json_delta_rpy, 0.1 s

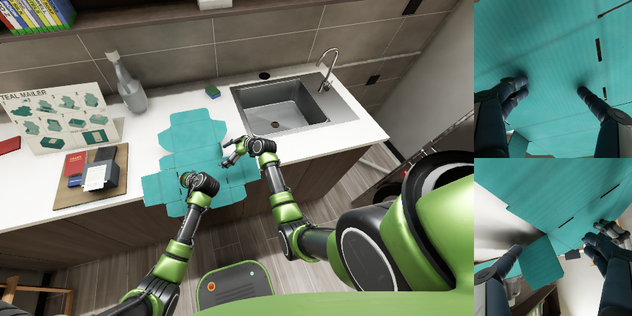R 620 -97 971, 19 74 -64, -95 31 8, 97, tips 0 -58 145, 12 56 146, -12 56 146. L 542 56 928, 43 -6 -90, 45 88 15, 76, tips 0 47 145, 12 -46 146, -12 -46 146. Base. Camera 97 -19 1743, 53 -14 -83, -26 -97 0

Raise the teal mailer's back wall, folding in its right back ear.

{"right": {"position": {"x": 2.6, "y": 10.2, "z": -4.1}, "rotation": {"roll": 0.2, "pitch": -0.4, "yaw": -0.7}}, "left": {"grip": 0.62}}
